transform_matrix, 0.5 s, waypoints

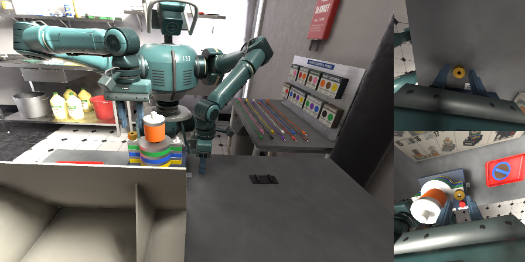R 452 -182 1024, -2 0 -100, -27 -96 0, 34. L 459 38 839, 0 0 -100, 93 -37 1, 46. Base. Camera 968 -167 1253, -84 29 -45, 30 95 5
right matrix: 0.962 -0.271 -0.017 0.452 -0.271 -0.963 0.002 -0.182 -0.017 0.003 -1.000 1.024; gripper: 0.034
left matrix: 0.369 0.929 0.004 0.459 0.929 -0.369 -0.004 0.038 -0.002 0.005 -1.000 0.839; gripper: 0.046
base: 0.000 0.000 0.000

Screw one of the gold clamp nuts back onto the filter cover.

right matrix: 0.965 0.261 -0.014 0.454 0.261 -0.965 0.003 -0.183 -0.013 -0.006 -1.000 1.010
left matrix: 0.369 0.929 0.004 0.459 0.929 -0.369 -0.004 0.038 -0.003 0.005 -1.000 0.840
